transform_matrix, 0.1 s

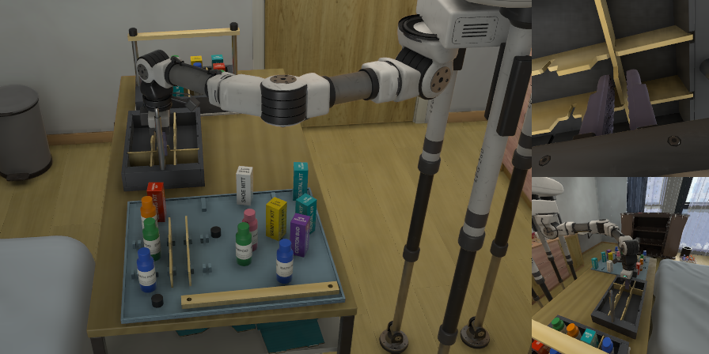R 835 -110 61, 0 -1 -100, 1 100 -1, 14. Base. Camera 747 1297 959, -10 -81 -58, -99 12 0
matrix: -1.000 0.009 -0.002 0.835 0.009 1.000 -0.006 -0.110 0.002 -0.006 -1.000 0.061; gripper: 0.014
base: 0.000 0.000 0.000

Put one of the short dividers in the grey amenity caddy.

matrix: -1.000 0.009 0.000 0.835 0.009 1.000 -0.006 -0.110 0.000 -0.006 -1.000 0.061; gripper: 0.016
